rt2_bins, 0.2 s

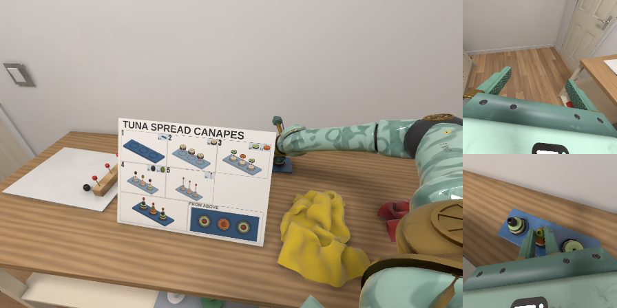R 546 -535 56, 70 -13 -70, -18 -98 1, 18. L 281 573 324, 82 39 -43, 37 -92 -12, 110. Base. Head -38 38. Camera 122 -54 541, 62 -49 -61, -62 -78 0

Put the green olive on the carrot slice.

0 128 128 127 128 128 128 171 128 128 128 128 128 128 0 128 128 128 128 128
